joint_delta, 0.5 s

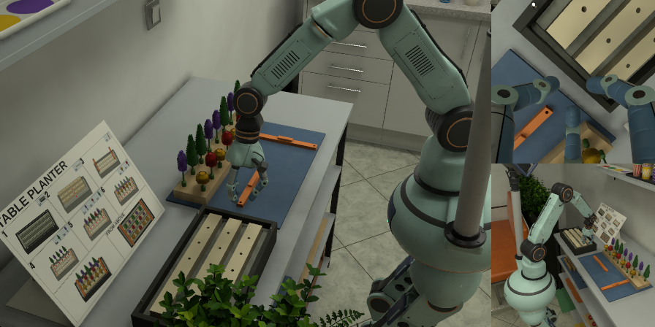R joints -21 28 105 17 38 -9, 452 231 124, 1 23 -97, 96 27 7, 34, tips 0 -26 147, 22 13 147, -22 12 146. Torso joints 309. Base. Camera 80 1215 981, 28 -76 -59, -94 -34 0

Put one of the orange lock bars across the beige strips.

R685520517659537097502t500499500i501501500m499500500 B500500500
